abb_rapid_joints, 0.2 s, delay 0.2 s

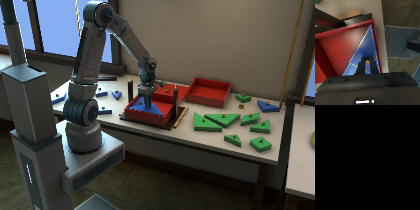R joints -13 18 -18 128 10 35 -113, 440 -24 89, 0 0 -100, -98 -17 0, 13. Torso joints 419. Base. Camera -656 -989 939, 67 55 -50, 64 -77 0
MoveAbsJ [-12.8,18.5,-18.4,128.0,9.7,34.6,-112.8], vmax, fine, tool0;
g_MoveTo 13.0;
Set_torso [419.2];
Set_base [0.0,0.0,0.0];

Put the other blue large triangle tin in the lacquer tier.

MoveAbsJ [-11.8,20.9,-17.0,129.5,11.3,30.7,-113.9], vmax, fine, tool0;
g_MoveTo 0.0;
